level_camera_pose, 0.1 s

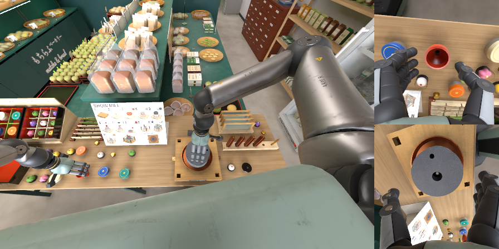R 61 596 266, 1 100 1, -15 1 -99, 126, tips 0 -82 141, 23 81 143, 0 81 143, -23 81 143. L -604 718 164, 1 100 0, -100 1 -2, 71, tips 0 45 145, 23 -43 146, 0 -43 146, -23 -43 146. Base. Camera 802, 0 83 55, 100 0 0
R515649316501600501485501401126t500500500i500500500m500500500r500500500 L349680291501600500400501498071t500500500i500500500m500500500r500500500 B500500500

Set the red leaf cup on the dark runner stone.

Ri500501500r500501500 L349684291501600500400501498071
